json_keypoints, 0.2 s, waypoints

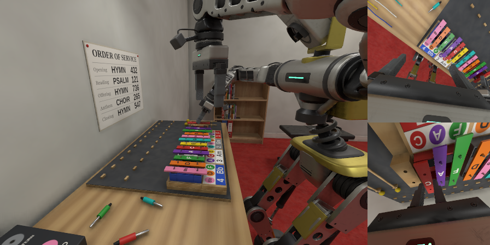R 414 -285 101, 49 -9 -86, 19 98 0, 23. L 436 140 284, 0 0 -100, 26 -97 0, 110. Base. Camera 508 571 351, -1 -96 -29, -100 2 -3
{"right": {"points": [354.3, -273.4, 204.4, 409.6, -305.7, 100.7, 417.7, -263.8, 100.8]}, "left": {"points": [436.3, 139.3, 404.2, 452.6, 76.7, 284.0, 419.4, 202.4, 284.3]}, "base": [0.0, 0.0, 0.000]}

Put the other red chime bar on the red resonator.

{"right": {"points": [354.2, -273.4, 196.4, 411.7, -294.5, 92.7, 415.6, -274.9, 92.8]}}
